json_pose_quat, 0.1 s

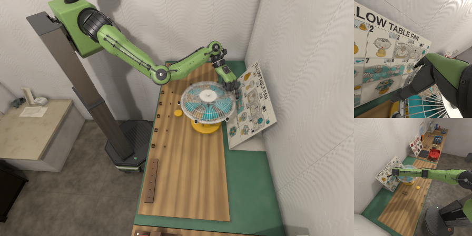R 449 -640 202, -9 -14 -99, -6 -99 14, 73, tips 41 -8 122, 14 115 119, 6 44 74, -10 40 66. Base. Camera -168 -1028 887, 35 50 -79, 76 -64 -7
{"arm": {"position": [0.449, -0.640, 0.202], "rotation": [0.070, 0.996, -0.032, -0.042], "gripper": 0.073, "thumb": [0.041, -0.008, 0.122], "index": [0.014, 0.115, 0.119], "middle": [0.006, 0.044, 0.074], "ring": [-0.010, 0.040, 0.066]}, "base": [0.000, 0.000, 0.000]}

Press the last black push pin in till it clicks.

{"arm": {"position": [0.448, -0.637, 0.196], "rotation": [0.066, 0.996, -0.033, -0.045], "gripper": 0.058, "index": [0.015, 0.106, 0.123]}}
